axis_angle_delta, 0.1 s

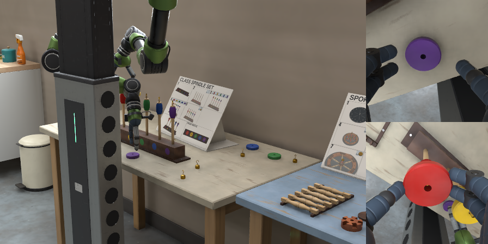R 293 286 264, 1 -2 -100, 64 -77 2, 49, tips 0 -33 145, 12 33 147, -12 33 146. L 151 44 62, 1 1 -100, -57 -82 -2, 69, tips 0 44 145, 12 -42 146, -12 -42 147. Base. Camera -1258 -1571 740, 70 66 -26, 69 -73 0

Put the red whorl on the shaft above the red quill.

right position: -0.1 -0.1 -1.5; rotation: 0.53 -0.85 -0.03 0.1; gripper: 3.5; thumb: 0.0 1.4 -0.3; index: 0.0 -1.3 -0.2; middle: 0.0 -1.4 -0.3
left position: 0.0 0.0 0.0; rotation: 0.88 0.48 0.05 0.1; gripper: 6.9; thumb: 0.0 0.0 0.0; index: 0.0 0.0 0.0; middle: 0.0 0.0 0.0
base: 0.0 0.0 0.0
